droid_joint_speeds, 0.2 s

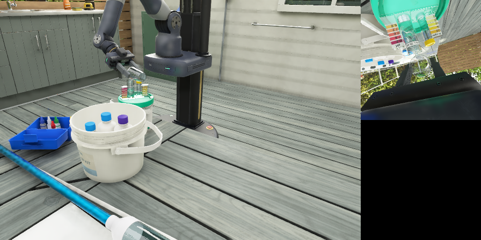R joints 9 52 102 76 67 -152, 467 138 261, 11 89 -45, -99 12 0, 49. Torso joints 374. Camera 1178 876 527, -74 -52 -43, -58 81 2

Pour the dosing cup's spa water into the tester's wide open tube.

[0.08, 0.13, -0.03, 0.09, 0.22, -0.16, 0.59, 0.000]
